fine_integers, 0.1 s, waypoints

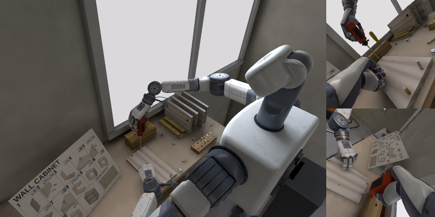R 603 32 203, 0 3 -100, 0 100 3, 36, tips 12 23 124, 22 73 125, 4 75 125, -12 69 122, -28 71 109. L 442 113 34, 37 -22 -90, -78 45 -43, 2, tips 15 -39 124, 24 -56 125, 6 -56 125, -10 -41 66, -21 -39 59. Base. Camera -71 545 1031, 54 -55 -64, -69 -73 4
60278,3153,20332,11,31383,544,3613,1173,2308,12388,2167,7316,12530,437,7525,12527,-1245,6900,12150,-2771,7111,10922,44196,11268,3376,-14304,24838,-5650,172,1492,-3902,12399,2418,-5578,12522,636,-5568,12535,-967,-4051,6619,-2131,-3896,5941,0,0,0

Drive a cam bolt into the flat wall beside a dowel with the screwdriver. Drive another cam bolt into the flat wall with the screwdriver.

60426,3167,20382,-165,31440,412,2206,1503,5607,11195,2032,5602,12086,402,6260,12225,-1235,6892,12149,-2762,7156,10923,44179,11448,2503,-14273,25024,-5394,2117,1316,-1933,12710,2420,-5576,12522,634,-5555,12531,-979,-4097,6543,-2108,-3899,5950,1,-51,-2
